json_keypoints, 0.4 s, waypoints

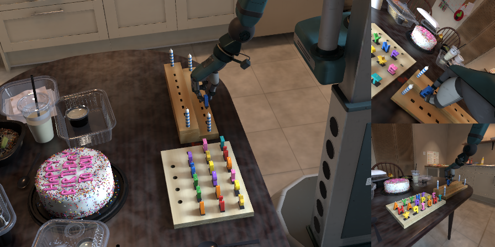R 41 495 119, -1 0 -100, 0 100 0, 0, tips 15 36 125, 16 58 126, 6 44 72. Base. Camera -1162 691 1016, 77 -8 -63, -15 -99 -6
{"arm": {"points": [41.7, 495.0, 239.3, 40.9, 485.1, 119.3, 40.9, 505.4, 119.3], "thumb": [15.2, 35.5, 124.5], "index": [15.8, 58.0, 125.9], "middle": [6.3, 43.8, 71.8]}, "base": [0.0, 0.0, 0.000]}

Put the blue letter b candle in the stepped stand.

{"arm": {"points": [40.8, 493.6, 197.8, 39.5, 485.8, 77.6, 39.5, 505.8, 78.0], "thumb": [15.4, 36.9, 124.4], "index": [15.8, 56.4, 125.8], "middle": [6.3, 43.7, 71.6]}, "base": [0.1, 0.0, 0.000]}
